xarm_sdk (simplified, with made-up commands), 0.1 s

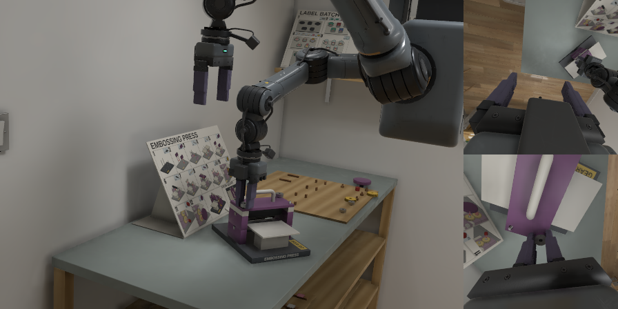R 429 94 989, 0 0 -100, -100 9 0, 22. L 432 315 1300, 0 0 -100, 0 -100 0, 94. Base. Camera -181 1391 1459, 44 -87 -23, -88 -47 8
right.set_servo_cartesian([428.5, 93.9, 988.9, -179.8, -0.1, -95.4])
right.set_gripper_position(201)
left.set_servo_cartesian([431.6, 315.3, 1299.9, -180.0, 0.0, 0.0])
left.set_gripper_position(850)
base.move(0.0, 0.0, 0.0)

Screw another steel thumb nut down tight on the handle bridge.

right.set_servo_cartesian([429.2, 94.7, 988.9, -179.8, -0.1, -123.9])
right.set_gripper_position(2)
left.set_servo_cartesian([431.7, 315.2, 1299.8, -180.0, 0.0, 0.0])
base.move(0.1, -0.1, 0.0)
